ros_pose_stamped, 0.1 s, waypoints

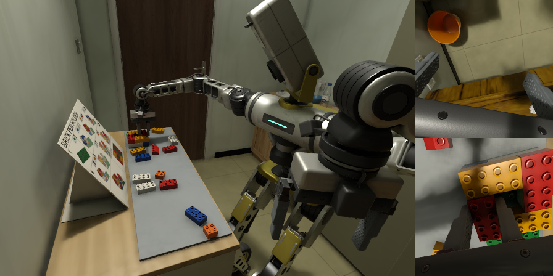R 325 -590 855, 0 0 -100, 97 -22 0, 30. L 399 300 1075, 0 0 -100, -75 66 0, 110. Base. Camera 677 381 1331, -55 -71 -43, -81 59 6
right_pose: {position: {x: 0.3250, y: -0.5904, z: 0.8554}, orientation: {x: 0.782, y: 0.623, z: -0.001, w: 0.001}}
right_gripper: {position: 0.0303}
left_pose: {position: {x: 0.3993, y: 0.3001, z: 1.0754}, orientation: {x: 0.409, y: -0.912, z: 0.000, w: 0.002}}
left_gripper: {position: 0.1100}
base: {forward: 0.0000, left: 0.0000, turn_left: 0.000}

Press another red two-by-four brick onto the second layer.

right_pose: {position: {x: 0.3250, y: -0.5907, z: 0.8390}, orientation: {x: 0.783, y: 0.622, z: 0.009, w: -0.007}}
right_gripper: {position: 0.0000}
left_pose: {position: {x: 0.3996, y: 0.2992, z: 1.0752}, orientation: {x: 0.408, y: -0.913, z: 0.001, w: 0.001}}
